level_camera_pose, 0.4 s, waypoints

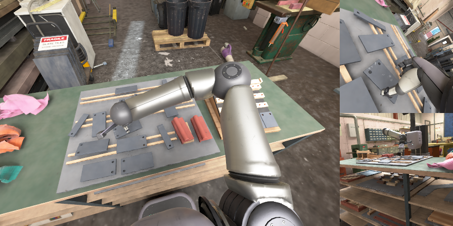R -195 473 301, 0 100 0, -51 0 86, 45, tips 13 0 105, 13 79 106, 5 37 62, -8 34 56. Base. Head -14 53. Camera 1346, 0 80 61, 100 0 0
R451618325500600500449500586045t500500500i500500500m500500500r500500500 B500500500 E500500

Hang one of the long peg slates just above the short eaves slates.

R452625325501600500453501588044m500500499
